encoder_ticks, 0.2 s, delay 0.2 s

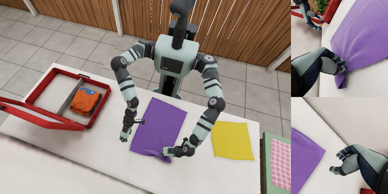R joints 116 14 45 83 45 6 -12, 628 -127 98, 0 1 -100, 99 -12 0, 36, tips 13 15 105, 18 64 105, 3 64 106, -10 64 102. L joints 98 22 41 56 4 -41 -103, 632 137 24, 14 -3 -99, -15 99 -5, 1, tips 12 -28 105, 18 -42 105, 3 -42 105, -11 -40 103. Torso joints 688. Base. Camera 828 67 1082, -46 -16 -87, -33 94 0
3373,2204,2561,2990,2565,2116,1908,36,13,15,105,18,64,105,3,64,106,-10,64,102,3162,2298,2519,2689,2097,1576,880,1,12,-28,105,18,-42,105,3,-42,105,-11,-40,103,688,0,0,2048

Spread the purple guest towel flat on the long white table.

3370,2205,2564,2989,2567,2119,1905,36,13,15,105,18,64,105,3,64,105,-10,64,102,3237,2368,2537,2862,2127,1731,811,0,15,-51,96,16,-27,98,4,-36,102,-11,-38,102,689,0,0,2048
